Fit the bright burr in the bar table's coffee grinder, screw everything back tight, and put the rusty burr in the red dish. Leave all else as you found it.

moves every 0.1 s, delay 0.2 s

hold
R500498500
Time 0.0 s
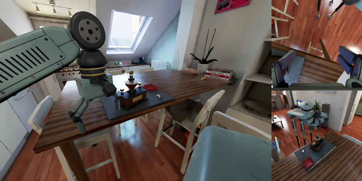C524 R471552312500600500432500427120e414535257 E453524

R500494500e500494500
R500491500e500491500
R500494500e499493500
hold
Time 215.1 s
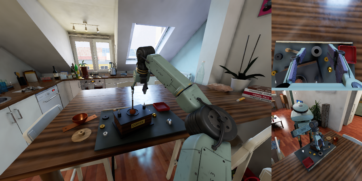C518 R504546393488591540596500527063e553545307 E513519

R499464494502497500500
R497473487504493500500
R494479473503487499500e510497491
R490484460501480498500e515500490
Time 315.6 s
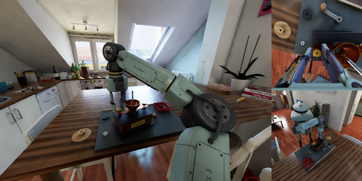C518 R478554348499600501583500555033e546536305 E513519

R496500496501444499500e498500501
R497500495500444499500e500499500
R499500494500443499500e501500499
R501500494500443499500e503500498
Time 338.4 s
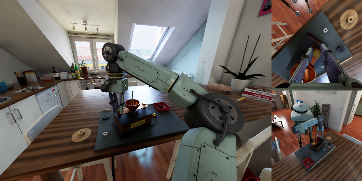C518 R478555346499600501415499553023e547534302 E513519

R498500502500558502500e500501501
R500500503500558502500e500501501
R501500503499559501500e500500500
R502500502499557501500e500499499
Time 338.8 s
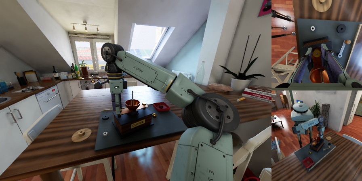C518 R477555347499600501480498598025e546534303 E513519

R503500501500545500500e501500499
R502500500500532500500
R500500500500518500500e500499499
hold
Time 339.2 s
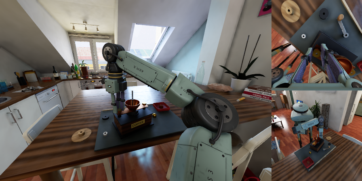C518 R478555348499600501553499585025e546534303 E513519

hold
hold
R500500500499513501500e501500500
R500500500499522501500e501500500
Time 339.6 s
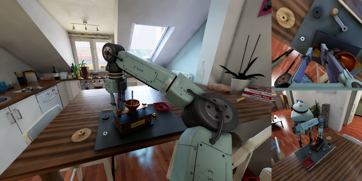C518 R478555348499600502565499576024e546534303 E513519

R500500500500517500500
R500500499
hold
hold
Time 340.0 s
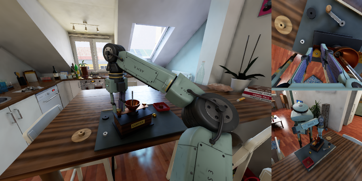C518 R478555348499600501579500562024e546534303 E513519

R500500499499512500500e500502501
R501500499499521501500e500502501
R500500499500516501500
R500500500500508500500
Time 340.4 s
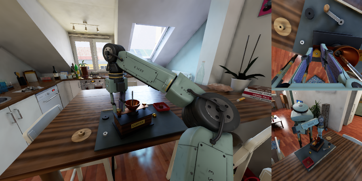C518 R478555348499600501583500555023e546534303 E513519

R499500500
hold
R499500500500501500510
R499500500500501500509
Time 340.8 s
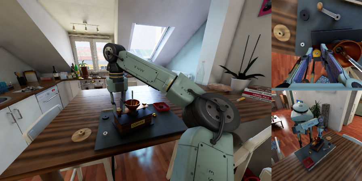C518 R478555348499600501590500544023e546534303 E513519

hold
hold
R501499500
R501495499502500502500
